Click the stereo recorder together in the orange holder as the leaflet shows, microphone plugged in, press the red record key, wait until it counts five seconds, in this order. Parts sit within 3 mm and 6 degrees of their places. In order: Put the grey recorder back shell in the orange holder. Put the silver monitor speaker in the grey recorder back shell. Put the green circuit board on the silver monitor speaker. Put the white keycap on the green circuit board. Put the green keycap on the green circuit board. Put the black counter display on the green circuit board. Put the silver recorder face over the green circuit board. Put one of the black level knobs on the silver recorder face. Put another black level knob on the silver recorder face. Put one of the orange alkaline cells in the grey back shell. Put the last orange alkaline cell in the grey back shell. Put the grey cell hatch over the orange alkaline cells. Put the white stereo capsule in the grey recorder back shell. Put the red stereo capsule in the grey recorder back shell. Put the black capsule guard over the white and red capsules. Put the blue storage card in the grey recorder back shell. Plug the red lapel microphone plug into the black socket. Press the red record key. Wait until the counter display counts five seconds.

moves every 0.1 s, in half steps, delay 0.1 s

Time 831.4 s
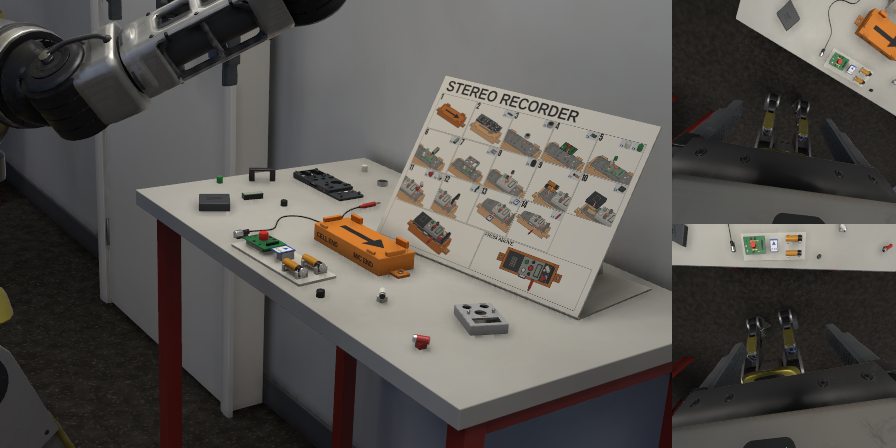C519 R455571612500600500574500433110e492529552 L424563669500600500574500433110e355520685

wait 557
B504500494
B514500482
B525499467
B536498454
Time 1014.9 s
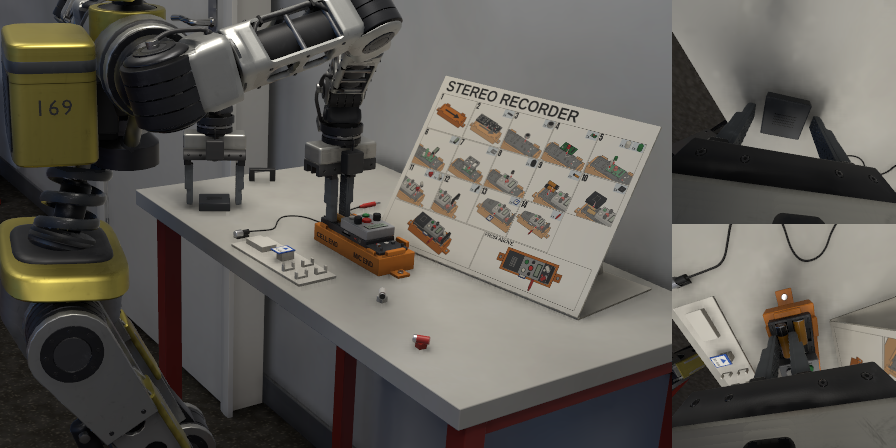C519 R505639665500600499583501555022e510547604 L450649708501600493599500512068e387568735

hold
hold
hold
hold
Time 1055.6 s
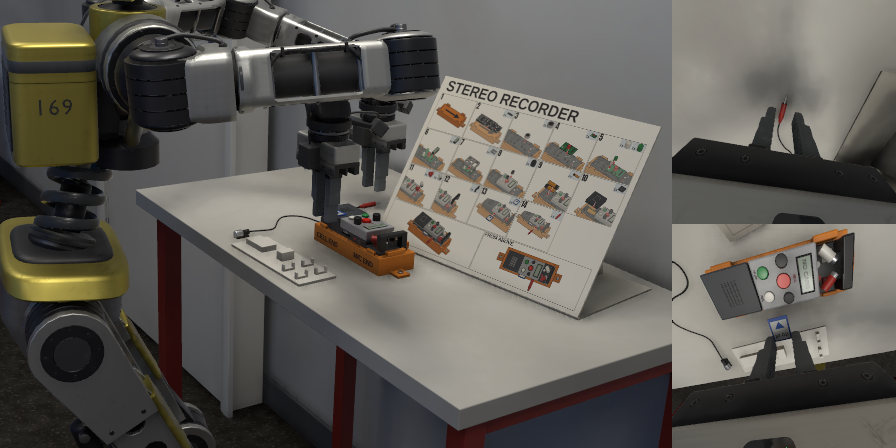C519 R501633647500600500555500416023e523558581 L522642718500600499561499421024e454565729

R500540500
R498536500
R500526500
R500514500
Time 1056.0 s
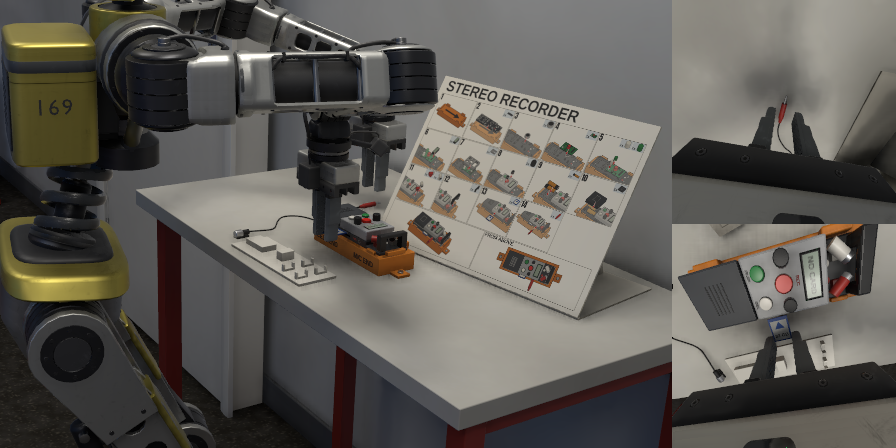C519 R501641647500600500555500416023e523563582 L522642718500600499561499421024e454565729

hold
hold
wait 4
R500498500500502500500
R502498502500506500500
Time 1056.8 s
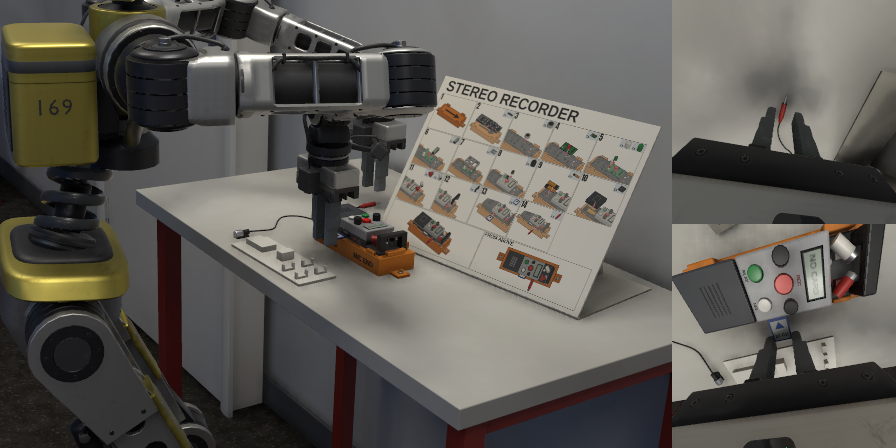C519 R501642647500600500555500416023e523564582 L522642718500600499561499421024e454565729

R505498505502506502500
R507500505
R509500506500500500500
R509500506
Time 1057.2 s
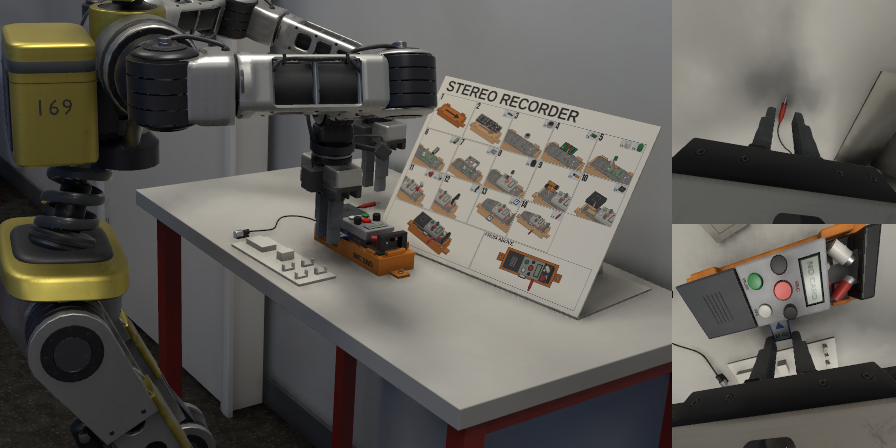C519 R502642648499600501552501415023e523564582 L522642718500600499561499421024e454565729

R509500506
R509500506
R509500506
R509500506
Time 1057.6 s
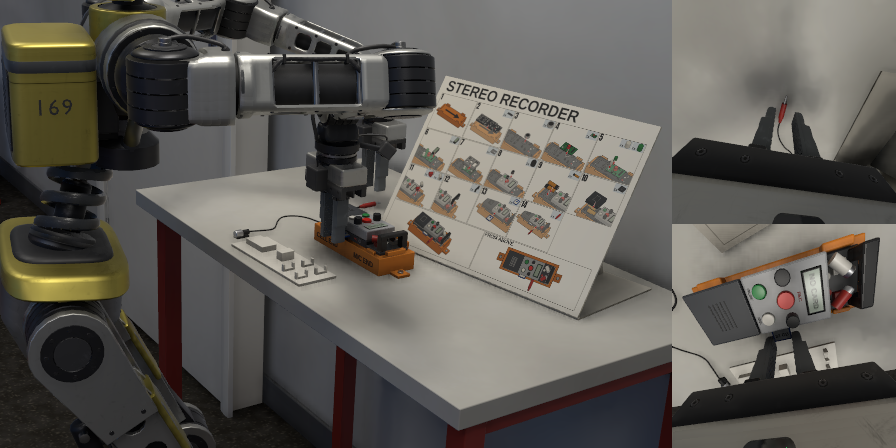C519 R504642649499600501553501415023e523564583 L522642718500600499561499421024e454565729

R509500506
R509500506
R509500506
R509500506
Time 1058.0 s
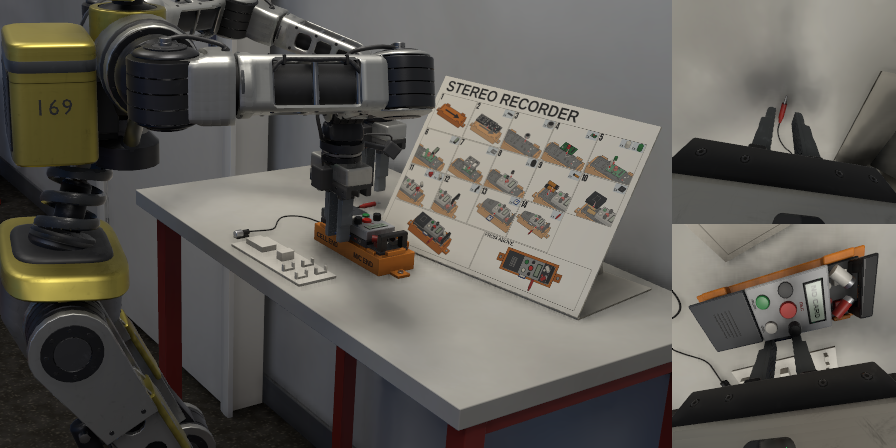C519 R506642650499600501553501415023e523565583 L522642718500600499561499421024e454565729

R507500504
hold
hold
hold
L496514497
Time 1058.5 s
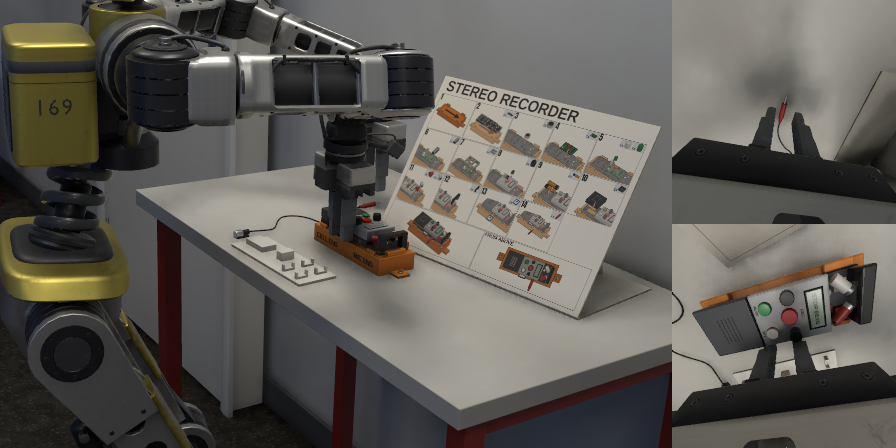C519 R507642651499600501553501415023e523565584 L522642718500600499561499421024e454565729

L491526492502502500500
L491534494
L494534497
L498528500500498500500
